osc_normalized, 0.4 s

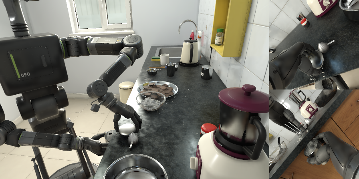R 364 220 854, 3 100 -9, 100 -3 0, 68, tips 15 6 124, 21 88 125, 4 89 125, -12 89 121, -28 89 109. L 444 258 934, 1 4 -100, -65 -76 -3, 72, tips 14 -2 124, 22 -89 125, 4 -89 125, -13 -82 121, -28 -84 109. Camera 980 -40 1410, -76 50 -42, 57 82 -6

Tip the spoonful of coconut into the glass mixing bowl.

[0.000, 0.000, 0.000, 0.000, 0.000, 0.000, -0.10, 0.006, -0.004, 0.006, 0.000, 0.000, 0.000, 0.000, 0.000, 0.000, 0.000, 0.000, 0.000, 0.000, 0.000, 0.000, -0.017, 0.019, -0.041, -0.005, 0.005, -0.014, -0.19, 0.000, 0.000, 0.000, 0.000, 0.000, 0.000, 0.000, 0.000, 0.000, 0.000, 0.000, 0.000, 0.000, 0.000, 0.000]
